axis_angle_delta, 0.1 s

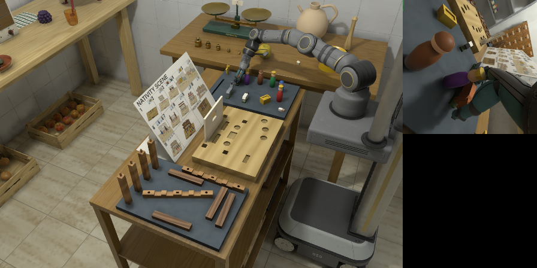R 601 -155 52, 28 1 -96, -1 100 1, 68, tips 13 -2 104, 17 79 105, 3 78 105. Base. Camera 35 1281 1052, 37 -65 -67, -89 -45 -5

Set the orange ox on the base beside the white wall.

position: 0.0 0.0 0.0; gripper: 5.2; thumb: 0.0 0.4 0.1; index: 0.0 -0.2 0.0; middle: 0.0 0.0 -0.1
base: 0.0 0.0 0.0
